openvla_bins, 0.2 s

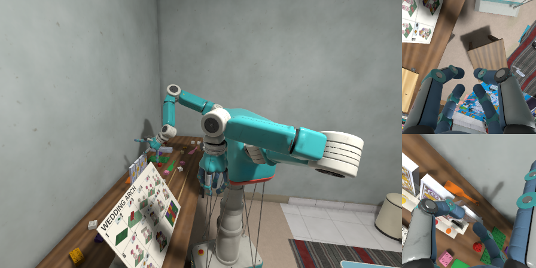R -346 113 1159, -74 60 30, 12 -32 94, 20, tips 0 -17 111, 95 0 110, 0 17 111, -95 0 109. L 35 169 577, -3 94 33, 40 -29 87, 23, tips 0 18 123, 18 0 123, 0 -18 123, -18 0 123. Base. Camera 710, 3 -94 -33

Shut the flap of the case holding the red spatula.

119 127 129 128 128 128 41 128 128 128 128 128 128 128 128 128 128 128 128 128 128 128 128 128 128 47 128 128 128 128 128 128 128 128 128 128 128 128 128 128 128
